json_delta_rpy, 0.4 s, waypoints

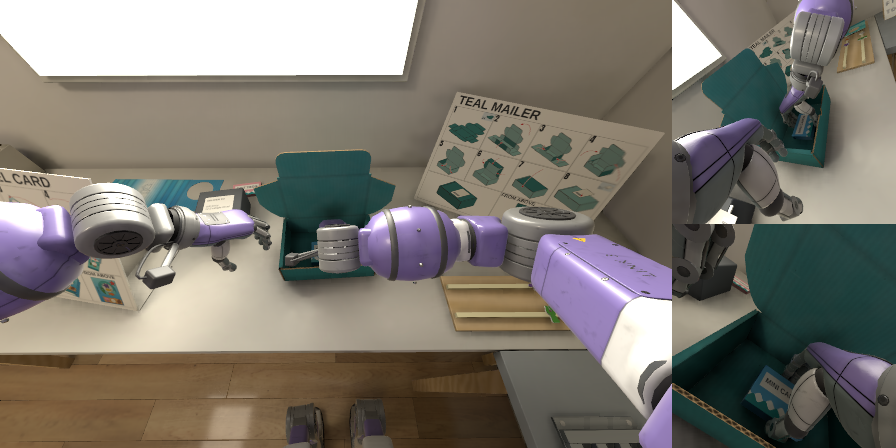R 438 -7 822, 0 0 -100, 100 -1 0, 55, tips 15 11 125, 21 81 125, 4 81 125, -12 81 122. L 386 160 920, 0 0 -100, -64 76 0, 60, tips 15 -9 124, 21 -84 125, 4 -84 125, -12 -85 122. Base. Camera 150 -5 1329, 59 -4 -80, -7 -100 0

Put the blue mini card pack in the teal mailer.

{"right": {"position": {"x": 0.1, "y": 0.0, "z": -6.4}, "grip": 0.42, "thumb": {"thumb_x": 0.7, "thumb_y": 14.9, "thumb_z": -1.1}, "index": {"index_x": -0.2, "index_y": -8.4, "index_z": -0.8}, "middle": {"middle_x": 0.0, "middle_y": -3.0, "middle_z": -0.3}, "ring": {"ring_x": -0.4, "ring_y": -2.6, "ring_z": -0.7}}, "left": {"position": {"x": 0.2, "y": -0.1, "z": 0.0}, "rotation": {"roll": 0.1, "pitch": 0.0, "yaw": -0.3}, "thumb": {"thumb_x": 0.7, "thumb_y": -1.0, "thumb_z": 0.0}, "index": {"index_x": -0.5, "index_y": -0.7, "index_z": 0.0}, "middle": {"middle_x": 0.0, "middle_y": -0.2, "middle_z": 0.0}, "ring": {"ring_x": 0.0, "ring_y": -0.6, "ring_z": 0.1}}, "base": {"forward": -0.5, "left": 0.1, "turn_left": 0.0}}
